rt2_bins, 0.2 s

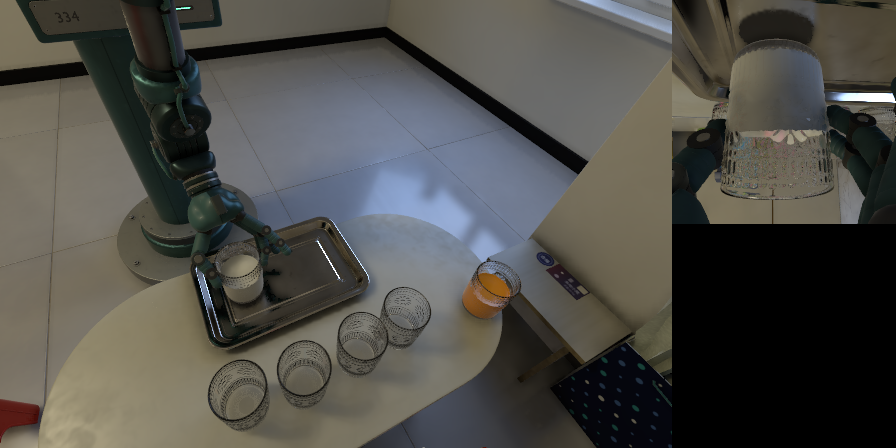R 553 87 470, 72 12 -69, -16 99 0, 67, tips 0 -49 144, 35 79 145, 12 36 146, -12 37 146, -35 79 145. Camera 925 56 990, -57 34 -75, 45 89 7

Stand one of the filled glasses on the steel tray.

0 127 128 124 128 128 128 148 128 128 128 128 128 128 128 128 128 128 128 128 128 128 128
